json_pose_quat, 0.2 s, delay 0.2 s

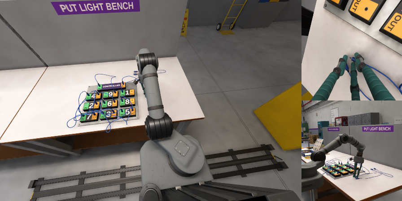R 544 102 11, -34 -8 -94, 26 95 -17, 29. Base. Head -8 55. Camera 11 159 710, 57 -8 -82, -14 -99 0
{"arm": {"position": [0.544, 0.102, 0.011], "rotation": [0.165, -0.144, -0.974, 0.065], "gripper": 0.029}, "base": [0.000, 0.000, 0.000], "head": [-0.140, 0.960]}

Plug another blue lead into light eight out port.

{"arm": {"position": [0.544, 0.102, 0.008], "rotation": [0.164, -0.141, -0.974, 0.070], "gripper": 0.007}, "head": [-0.142, 0.960]}
